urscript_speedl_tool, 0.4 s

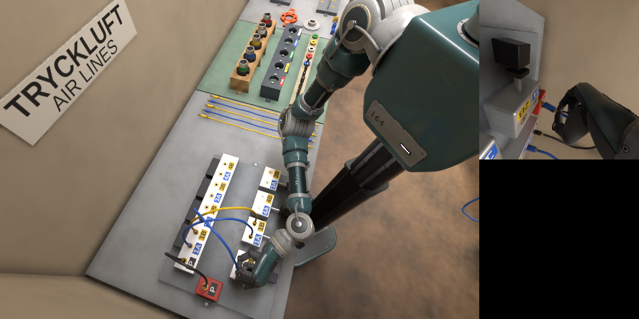R -4 709 35, -90 43 3, -7 -7 -100, 0, tips 18 38 106, 19 53 108, 7 45 62, -10 43 56, -22 42 50. Base. Camera 821, 1 88 48, 100 -2 0

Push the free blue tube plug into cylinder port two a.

speedl(in_tool([0.018, 0.005, 0.004, 0.07, -0.13, -0.15]), a=5)
rq_move(255)
set_thumb([0.000, 0.000, 0.000])
set_index([0.000, 0.000, 0.000])
set_middle([0.000, 0.000, 0.000])
set_ring([0.000, 0.000, 0.000])
set_little([0.001, 0.000, 0.003])
set_base([0.000, 0.000, 0.000])
